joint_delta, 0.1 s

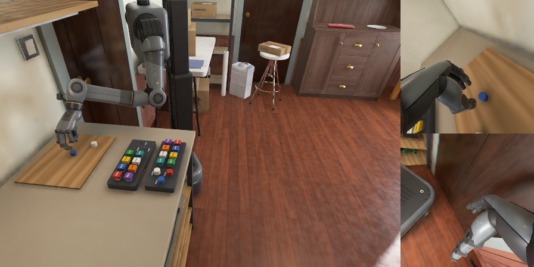R joints -59 14 0 98 45 -22 -40, 28 -368 568, -25 1 -97, 97 0 -25, 96, tips 17 -13 122, 29 106 123, 6 107 125, -18 107 121. L joints -1 13 6 111 -17 -88 52, 479 437 878, 0 1 -100, -53 -85 -1, 33, tips 17 -22 123, 26 -71 125, 6 -71 124, -13 -40 67. Torso joints 689. Base. Camera 271 1337 1468, -30 -76 -58, -93 36 1

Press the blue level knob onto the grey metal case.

R500499500500499500500500 L489503487488520545480499t500500500i500500500m500500500r500500500 B500500500
